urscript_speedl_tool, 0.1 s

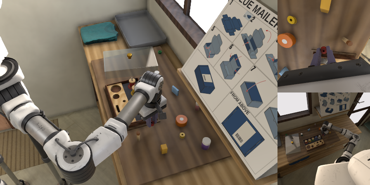R 29 819 640, 0 100 1, -80 1 -60, 19. Base. Camera 877, -2 71 70, 100 3 0

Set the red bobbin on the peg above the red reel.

speedl(in_tool([-0.152, -0.051, -0.135, 0.00, 0.00, 0.00]), a=5)
rq_move(220)
set_base([0.000, 0.000, 0.00])
